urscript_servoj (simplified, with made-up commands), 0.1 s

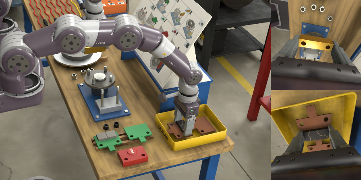R joints 13 69 10 55 0 47 -11, 581 -309 38, 0 0 -100, 4 100 0, 66. L joints -18 7 41 97 -1 34 -73, 389 81 177, 0 1 -100, 100 -4 0, 84. Torso joints 745. Base. Camera -112 -1325 1070, 35 72 -59, 91 -40 6
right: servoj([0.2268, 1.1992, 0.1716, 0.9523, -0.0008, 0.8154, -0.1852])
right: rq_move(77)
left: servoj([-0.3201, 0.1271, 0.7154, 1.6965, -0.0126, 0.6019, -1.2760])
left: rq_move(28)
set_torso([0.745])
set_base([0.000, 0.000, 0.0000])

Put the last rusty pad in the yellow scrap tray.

right: servoj([0.2258, 1.2271, 0.1731, 0.9343, 0.0003, 0.8012, -0.1859])
right: rq_move(104)
left: servoj([-0.3197, 0.1274, 0.7150, 1.6961, -0.0124, 0.6027, -1.2765])
left: rq_move(56)
